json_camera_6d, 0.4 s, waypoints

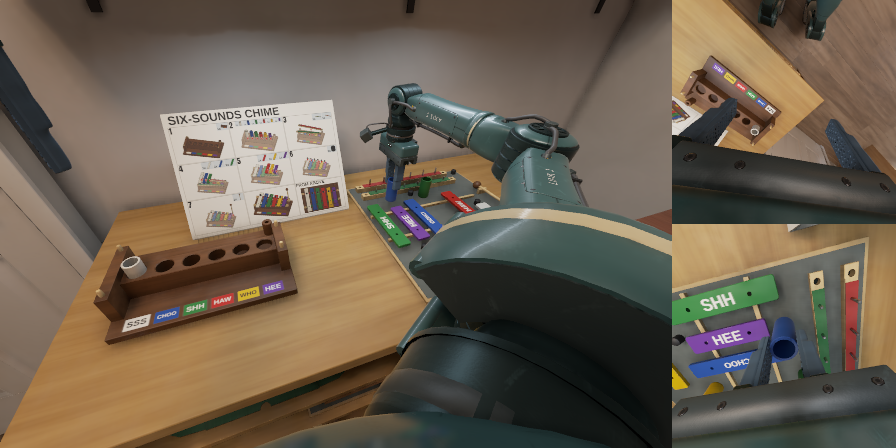R 156 -115 719, 1 78 62, -33 -59 74, 30. L -240 -22 149, 0 78 62, -67 46 -58, 110. Base. Head -48 38. Camera 445, 0 -78 -62
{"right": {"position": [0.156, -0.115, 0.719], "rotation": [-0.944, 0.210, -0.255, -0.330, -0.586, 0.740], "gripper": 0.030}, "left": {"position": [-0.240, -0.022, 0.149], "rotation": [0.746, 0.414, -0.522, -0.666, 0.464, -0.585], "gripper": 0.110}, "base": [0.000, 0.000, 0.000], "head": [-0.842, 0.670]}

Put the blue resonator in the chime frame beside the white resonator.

{"right": {"position": [0.039, -0.116, 0.634], "rotation": [-0.944, 0.212, -0.255, -0.331, -0.585, 0.741], "gripper": 0.024}, "left": {"position": [-0.240, -0.022, 0.149], "rotation": [0.746, 0.414, -0.521, -0.666, 0.464, -0.585], "gripper": 0.110}, "base": [0.000, 0.000, 0.000], "head": [-0.840, 0.669]}
